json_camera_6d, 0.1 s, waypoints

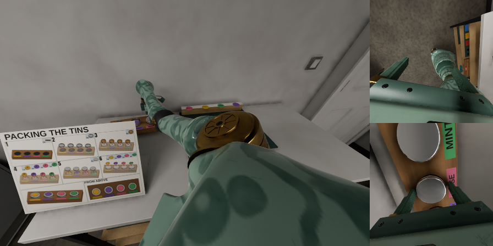R -214 -28 792, 0 77 63, 29 61 -74, 81. L -393 333 -79, 0 78 63, 34 -59 73, 110. Base. Head -70 39. Camera 538, 0 -78 -63
{"right": {"position": [-0.214, -0.028, 0.792], "rotation": [0.956, -0.183, 0.229, 0.293, 0.607, -0.739], "gripper": 0.081}, "left": {"position": [-0.393, 0.333, -0.079], "rotation": [-0.939, -0.216, 0.266, 0.343, -0.592, 0.729], "gripper": 0.110}, "base": [0.000, 0.000, 0.000], "head": [-1.220, 0.681]}

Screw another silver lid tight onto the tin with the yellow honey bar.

{"right": {"position": [-0.214, -0.051, 0.773], "rotation": [0.958, -0.175, 0.226, 0.286, 0.606, -0.742], "gripper": 0.084}, "left": {"position": [-0.393, 0.333, -0.079], "rotation": [-0.939, -0.216, 0.266, 0.343, -0.593, 0.729], "gripper": 0.110}, "base": [0.000, 0.000, 0.000], "head": [-1.218, 0.681]}
